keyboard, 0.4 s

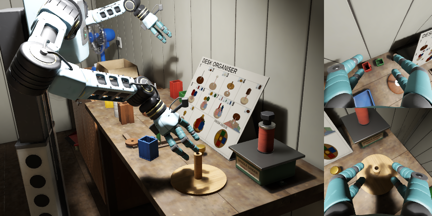R 60 450 894, 63 77 -7, -11 0 -99, 59, tips 19 -38 131, 19 38 131, -19 38 131, -19 -38 131. L 8 237 1632, 68 73 0, 0 0 -100, 65, tips 19 41 131, 19 -41 131, -19 -41 131, -19 41 131. Base. Camera 567, -2 34 94, 100 5 0

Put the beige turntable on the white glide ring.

R> d1 f35 w3 x37 thumb 0 15 0 index 0 -14 0 middle 0 -14 0 ring 0 14 0
